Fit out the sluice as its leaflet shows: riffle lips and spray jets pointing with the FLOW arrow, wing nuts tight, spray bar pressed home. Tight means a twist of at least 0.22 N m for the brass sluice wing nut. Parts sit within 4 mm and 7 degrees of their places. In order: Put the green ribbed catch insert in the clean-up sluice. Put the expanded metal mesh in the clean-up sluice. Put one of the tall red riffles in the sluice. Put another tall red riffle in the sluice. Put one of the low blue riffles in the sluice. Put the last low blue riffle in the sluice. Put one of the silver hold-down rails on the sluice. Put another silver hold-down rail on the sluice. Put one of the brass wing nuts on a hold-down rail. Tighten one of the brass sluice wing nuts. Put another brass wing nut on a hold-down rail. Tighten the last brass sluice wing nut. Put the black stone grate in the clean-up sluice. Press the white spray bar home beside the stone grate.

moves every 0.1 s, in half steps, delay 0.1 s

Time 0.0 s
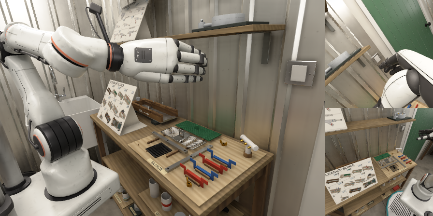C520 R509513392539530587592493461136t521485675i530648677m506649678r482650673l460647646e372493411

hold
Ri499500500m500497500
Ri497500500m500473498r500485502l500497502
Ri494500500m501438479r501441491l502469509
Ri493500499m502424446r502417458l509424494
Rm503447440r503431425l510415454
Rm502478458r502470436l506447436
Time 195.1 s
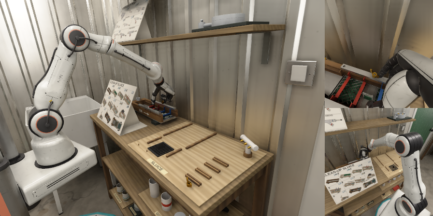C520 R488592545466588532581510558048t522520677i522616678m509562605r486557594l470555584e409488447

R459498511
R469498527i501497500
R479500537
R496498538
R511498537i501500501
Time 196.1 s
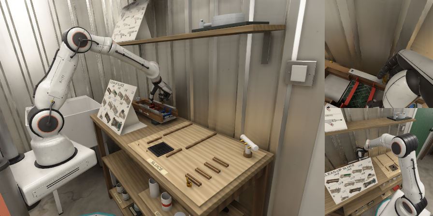C520 R488592555465589531580511559045t522520677i523611678m509562605r486557594l470555584e412492453

R518498460i498504500
R501496458
R487498460
R473498469i499497499
R463498479i500495499
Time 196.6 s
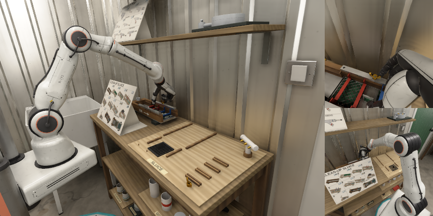C520 R489592546466588532581510558049t521520677i521619678m509562605r486557594l470555584e410489448

R459498497i500494499
R460500513i501494500
R469500527i501495500
R482498536
R498498539i501499501
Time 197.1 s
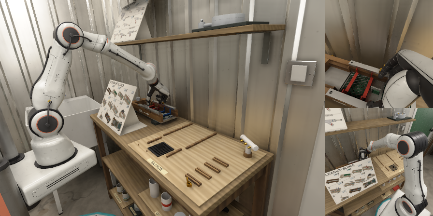C520 R480592548466588532581511558046t521520677i520612677m509562605r486557594l470555584e406487448

R512498538
R527500527
R535500515i501504500
R539500497i500506500
R538498483i500507500
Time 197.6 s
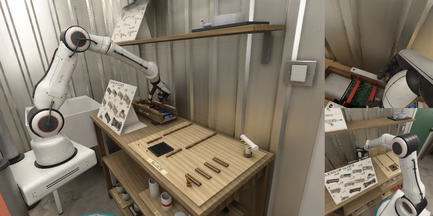C520 R486592556465588531580511558044t522520677i522609678m509562605r486557594l470555584e412491453

R530498468i499506500
R518498460
R501498458
R485498459i499499500
R471498470i499497500
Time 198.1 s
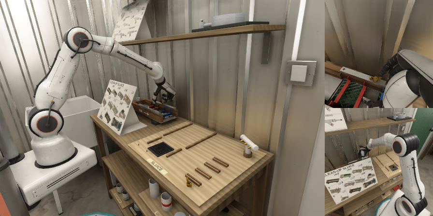C520 R490592547465588532580511558049t522520677i522618678m509562605r486557594l470555584e411490449

R462498481i499496500
R458500499i499494500
R462500514i500494500
R470498529i501494500
R481498538
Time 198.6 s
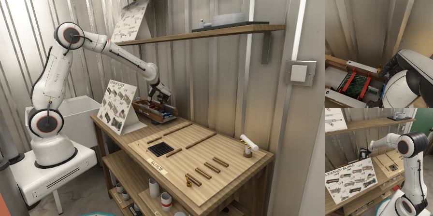C520 R481592546466588532581510558046t521520677i520613678m509562605r486557594l470555584e406487447

R499498538
R513498536
R529498526i501503500
R538500514
R540500496i500506500
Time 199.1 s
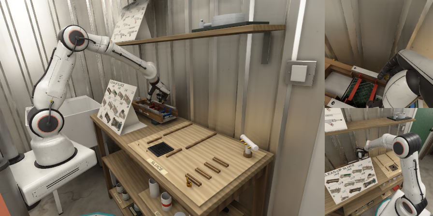C520 R484592555465589531581511558044t522520677i522608678m509562605r486557594l470555584e411491452

R536500482i500506500
R528498467i499506500
R516498459
R499496457
R482498460i499499500
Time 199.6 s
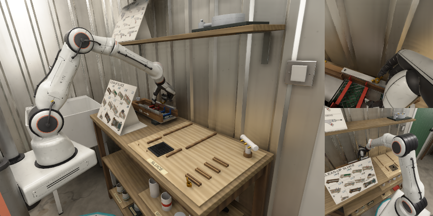C520 R491592549465588531580511558048t522520677i522617678m509562605r486557594l470555584e412491450

R470498471i499497500
R461498485i499496500
R459500502i500494500
R462500514i500494500
R472498529i501494500
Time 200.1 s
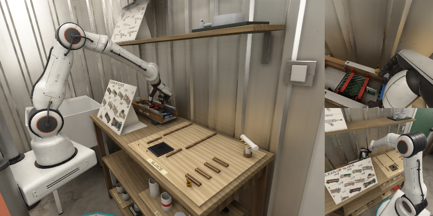C520 R483592545466588532581510558048t521520677i520615678m509562605r486557594l470555584e406487447

R484498537
R501498538
R513500536
R512500521i501503500
Ri501505500
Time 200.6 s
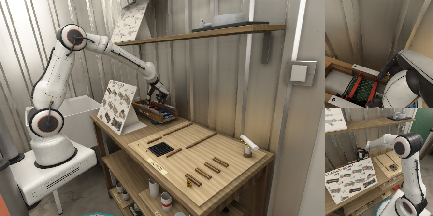C520 R482593555465588531581511558044t522520677i522608678m509562605r486557594l470555584e408489451

Ri500506500
Ri500506500
hold
R511496501i499505500
R527498505i499505500
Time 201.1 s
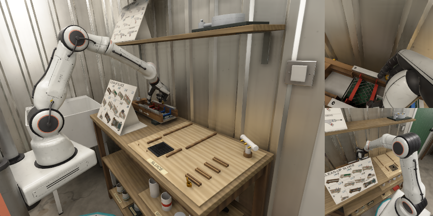C520 R482593555466588531581511558045t522520677i522612678m509562605r486557594l470555584e409490451

R538498499
R538500486
R531498473i499503500
R519498462
R505498460i499500500
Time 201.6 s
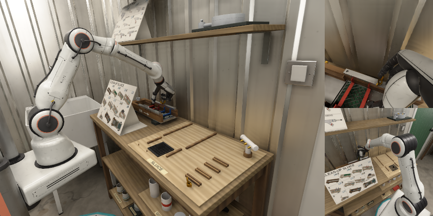C520 R491593552465588531580511559048t521520677i522617678m509562605r486557594l470555584e413492451

R489498459i499498500
R478500469i499496500
R473500482i499495500
R472500497i500494500
R473500504i501493500
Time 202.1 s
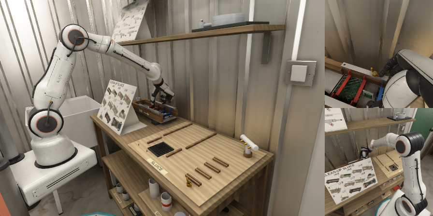C520 R487593545466588532581510558049t521520677i520619678m509562605r486557594l470555584e409488447

R479500505i502492500
Ri502490500
Ri503489500
Ri503488500
Ri503487500
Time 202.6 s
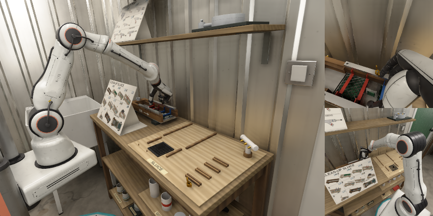C520 R486592545467589532581510557049t521520677i519619678m509562605r486557594l470555584e408488447

R487500504i504486500
R483500507i504485500
R481500511i504485500
R478500513i504484500
R479500512i504484499
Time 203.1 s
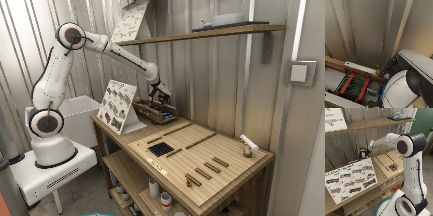C520 R485592546467589532582510556048t521520677i519617678m509562605r486557594l470555584e407487447

R481500511i505483499
Ri506482499
Ri506482499
Ri507481499
R486500506
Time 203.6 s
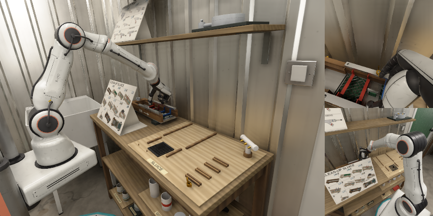C520 R485592546468589532582510556048t521520677i519616678m509562605r486557594l470555584e407487447

R492500498i507480499
R498498495i507479498
R503496495i505479498
R502496496
Ri502491499
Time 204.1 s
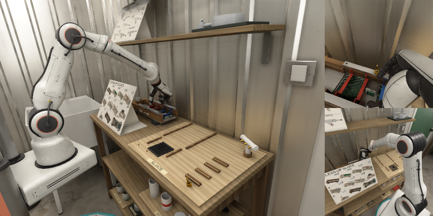C520 R486592545466589532581511557039t521520677i526599677m509562605r486557594l470555584e408488447

Ri497512501
Ri495516502
Ri496514501
Ri497512501
Ri499507500
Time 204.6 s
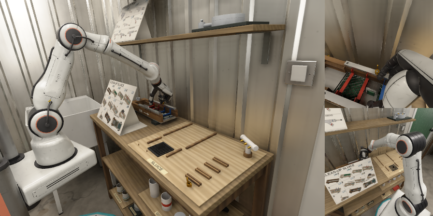C520 R486592544466588531581511558045t522520677i522611678m509562605r486557594l470555584e408488447

Ri499503500
R501498498499500502500i500499500
R502496496497498505500
R504498497497498505500
R504500500498498504500
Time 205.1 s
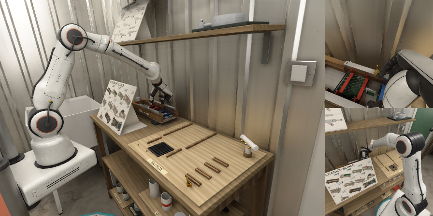C520 R486592544463588530580513559047t521520677i521614678m509562605r486557594l470555584e410489448

R501500503
hold
hold
hold
R494498504
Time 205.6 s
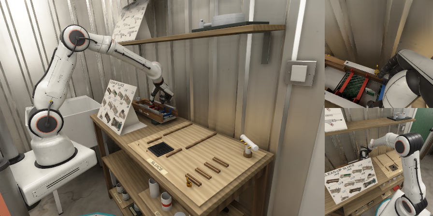C520 R487592545462588529579515559047t521520677i521614678m509562605r486557594l470555584e411489448

R487496507
R487496509
R487498509i501499500
R487498509i502498500
Ri503498500
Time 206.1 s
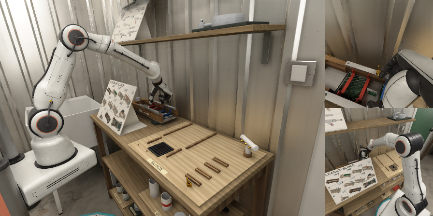C520 R485592546463588529580514558047t521520677i519615678m509562605r486557594l470555584e409489448

Ri504497500
hold
Ri505496500
R486498511501496503500i505496501
R481498515i506495501
R480498517
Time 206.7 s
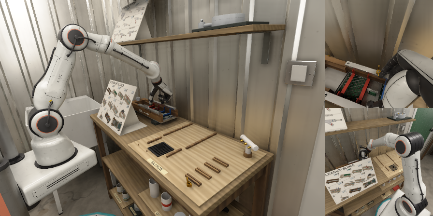C520 R485592546463588529581515557048t521520677i519615678m509562605r486557594l470555584e409489448

R481500515i507494501
hold
Ri507493501
R485500513i508493500
R493500505i508492500
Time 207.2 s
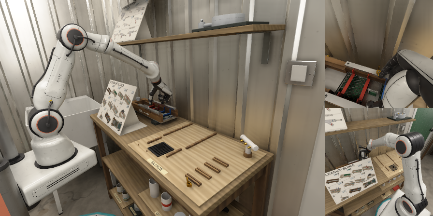C520 R485592546464588529582515556047t521520677i519615678m509562605r486557594l470555584e408488448

R501500498
R505496494i507492500
R506494492
R503494495
Ri501495500
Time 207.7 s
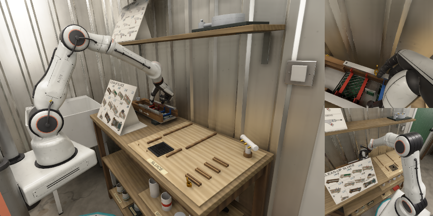C520 R487592545462588529580515558045t521520677i527611678m509562605r486557594l470555584e411489448

Ri500496500
Ri499497500
R498494499i498498500
R499480497i498499500
R504464488502500496500t500504500i497497500
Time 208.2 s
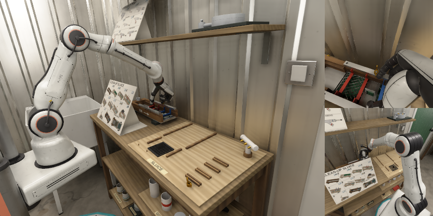C520 R487591544461588529579515559044t522520677i525608678m509562605r486557594l470555584e410489448

R517462462505504494500t500509500i497494500
R529472434509506491500t500513500i498489500
R537486413511508488500t500512500i499494500
R539494405511510483500t500504500i500494500
R535500403509510482500t500503500
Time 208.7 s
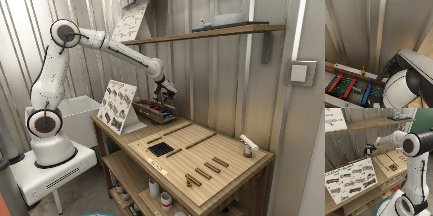C520 R496584527473588538584502554025t522534677i522599678m509562605r486557594l470555584e405484438

R527500406508510484500t500500499
R522500412507510486500t500507499i500493498m500500498r500500498l500500499
R518500415505510485500t500499500i500498499m499500500r500499500l500500501
R515502413505510485500t500505500i500494499m500500499r500500499l500500499
R514500411505510487500t501510498i501490498m500500496r500500496l501501497
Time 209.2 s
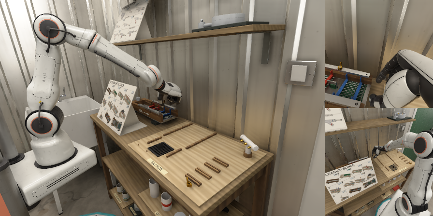C520 R504585503491588547588485545020t522537676i522593677m509562605r486557593l470555584e398481430

R514500406503510486500t501514497i501486497
R515500400501510485500t499496501i499507501m500500503r500500502l500500502
R514500397501510485500t499491502m500500503r500500503l500500503
R514502393500512487500m500500503r500500503
R513502394498512490500i499503501m500500501r500500501l500500501
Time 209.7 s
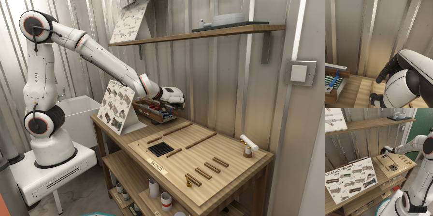C520 R510584475509587549589471535020t521538676i522595678m509562604r486557593l470556584e393479424

R512500396496510491500
R513500394496510491500
R513500394495510493500
R512502396495508497500l501500500
R513500394494508499500
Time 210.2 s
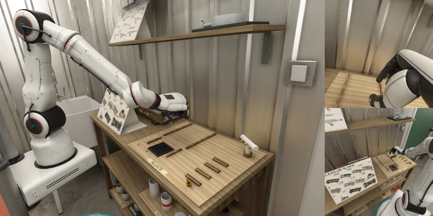C520 R514585446520587545590465527021t521537676i521596678m509562605r486557594l470556585e393479419

R514502393493508501500
R513502394494508504500
R513504394495508506500
R513504394496506509500
R512506392496506512500
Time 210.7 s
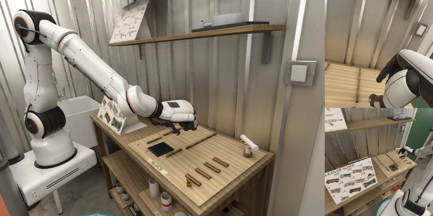C520 R518585416520589540592469522021t521537676i521596678m509562605r486557594l470556585e398481412

R510508391498506513500
R509512393500506513500
R508516394501506516500
R504524394502506519500
R500532397504504520500
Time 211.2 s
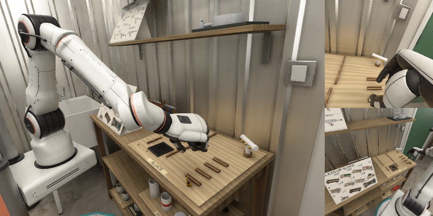C520 R521590386510591540597482517021t521537676i521596678m509562605r486557594l470556585e409488400

R491544411506504519500
R486552421506502519500
R487548442504502513500
R489540459504502511500
R493530479
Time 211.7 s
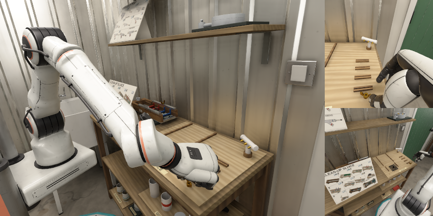C520 R518602367497589546599496514021t521537676i521596678m509562605r486557594l470556585e419498386

R496520494
R499508502
hold
hold
hold
hold
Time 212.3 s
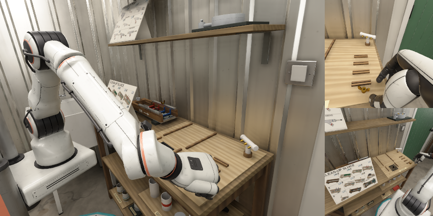C520 R517605366496589546599497514021t521537676i521596678m509562605r486557594l470556585e419500385

hold
R500498504
hold
R500498504
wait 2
R500512509
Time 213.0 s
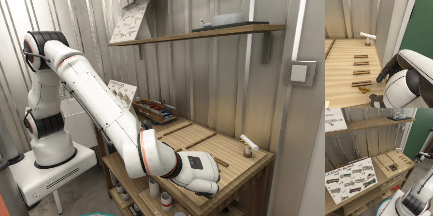C520 R517605366496589546599497514021t521537676i521596678m509562605r486557594l470556585e419499385

R500524518
R499532524
R498530526
R498522521
R499514515
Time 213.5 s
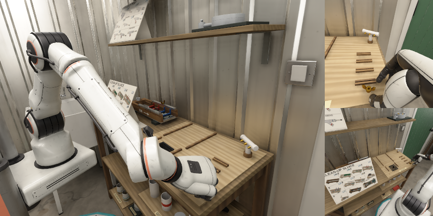C520 R517613371496589546599497515021t521537676i521596678m509562605r486557594l470556585e421500386

R501506507
R499506506
hold
Ri500502500
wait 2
R488502505i500503500
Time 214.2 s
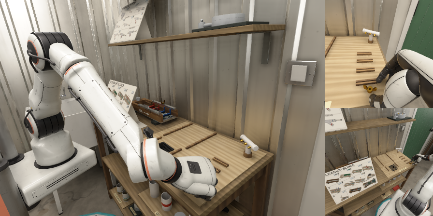C520 R518613372497589546599496514020t521537676i522594677m509562605r486557594l470556585e421500386

R483500503t500502500i500500501
Rt500504500i500497500
R494502504t500504500
R496504504t500504500i500492499
Rt500503500
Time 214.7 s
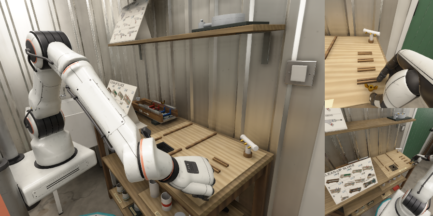C520 R516613372497589546599496514018t522541676i521598679m509562605r486557594l470556585e420499386

Rt500503500
Rt500503500i501492499
Ri501492499
Rt500503500
Rt499503500i500495500
Ri500496500
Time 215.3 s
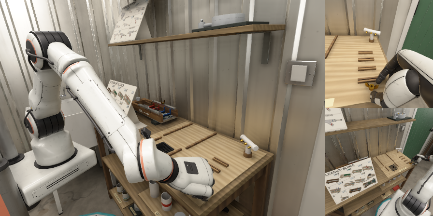C520 R516613372496589546599497514009t522546676i522590678m509562605r486557594l470556585e420500386

Rt499503500i500496500
Rt500503500i500495500
Rt500504500i500495500
Rt500504500i500495500
Rt500504500i501495500
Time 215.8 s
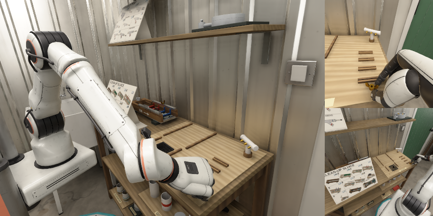C520 R516613372496589546599497514000t521551676i522583678m509562605r486557594l470556585e420500386

Rt500504500i501495500
Rt500504500i501495500
Rt500504500i500495500
Rt500500499i500498500
Rt501506498i501492497m500500498r500500498l500500498
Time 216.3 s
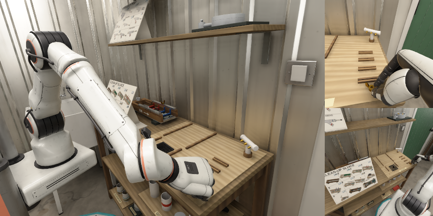C520 R516613372496589546599497514000t521555677i523578679m509562605r486557594l470556585e420500386

Rt501513495i502486494m500499495r500500496l500500496
Rt502518494i503484493r500500496l501500496
R501500503m500500495r500500496l501501496
R504500502m500500495r500500496l501501496
R504500502r500501496
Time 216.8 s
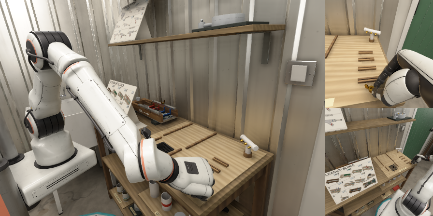C520 R516613372496589546599497514000t521557676i523576678m509561599r486557588l470556580e421500386

R504500502m500500496r500501496l500501497
R505500503m500500496r500501496l500501497
R505502503
Rm500501496r499501497l500501497
hold
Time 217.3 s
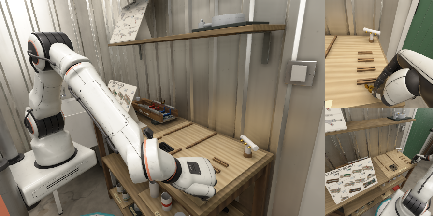C520 R518614372496589546599497514000t521557676i524576678m509561593r486558582l470558575e422500386

Rm500501497r499502498l500501498
Rm500502498
hold
Rr500502499
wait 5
R498500504
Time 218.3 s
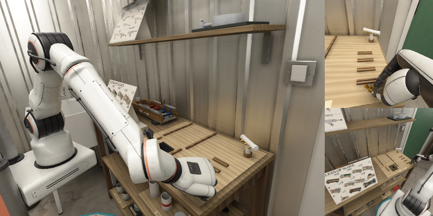C520 R518614372496589546599497514000t521557676i524576678m509564589r486561580l469559572e422500386

R498494504
R499488502
R499480502
R499474502
R499476502
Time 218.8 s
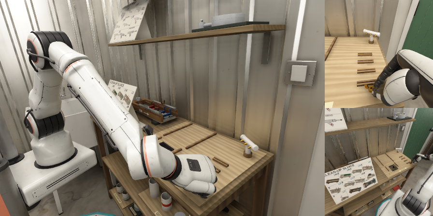C520 R517610372496589546599497514000t521557676i523576678m509564589r486561580l469559572e420499387

R499482502
R499490502
hold
hold
R497482510
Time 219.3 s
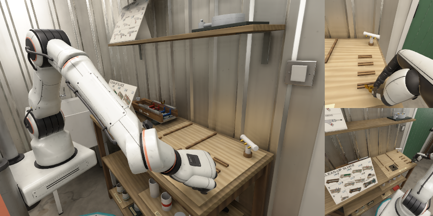C520 R518608372496589546599497514000t521557676i523576678m509564589r486561580l469559572e419498387

R494462521500498500500
R488448541500494500500
R486444560500492500500
R483438579500492500500
R478442588499490502500
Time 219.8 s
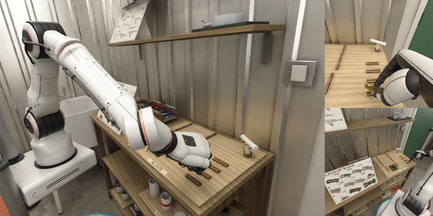C520 R514595385495589545598496519000t521557676i523576678m509564589r486561580l469559572e412490397

R476454597499488502500t503516494
R475466604500488500500
R475474608502488501500
R475480608502488501500
R474486610502488501500
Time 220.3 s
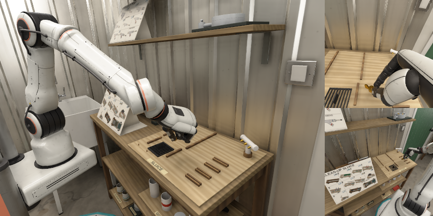C520 R507586413490590543596497529000t521557676i523576678m509564589r486561580l469559572e401482410

R471488611502488501500
R473492607503488499500
R474494610503488499500
R473496612502488501500
R474496610502488501500
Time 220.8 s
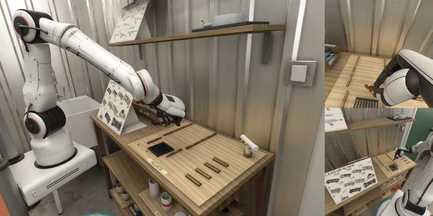C520 R499584443485589542592497539000t521557676i523576678m509564589r486561580l469559572e392479418

R473498607503488499500
R473498607503488499500
R471498611503488499500
R474498610503490499500
R475498608503490499500
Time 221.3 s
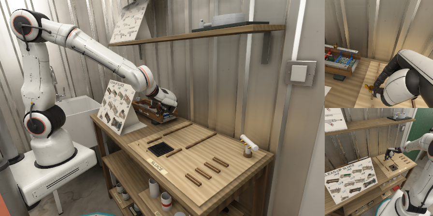C520 R491584472480589541587497550000t521557676i523576678m509564589r486561580l469559572e388478423

R474498610504488500500
R475498608504488500500
R474500610503490499500
R474500610503490499500
R475498608504490500500
